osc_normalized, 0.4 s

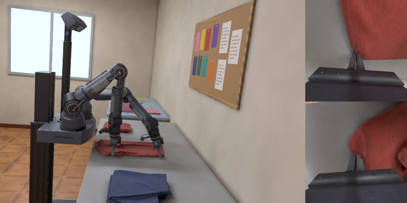R 322 -154 17, 0 7 -100, 0 100 7, 4. L 634 -134 17, 35 2 -94, 13 99 7, 2. Base. Camera 371 -1739 642, 11 98 -16, 99 -9 10

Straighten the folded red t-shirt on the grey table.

[-0.001, 0.003, 0.017, -0.009, 0.002, 0.000, 0.89, 0.002, 0.005, 0.013, -0.009, 0.003, 0.007, 1.00, 0.000, 0.000, 0.000]
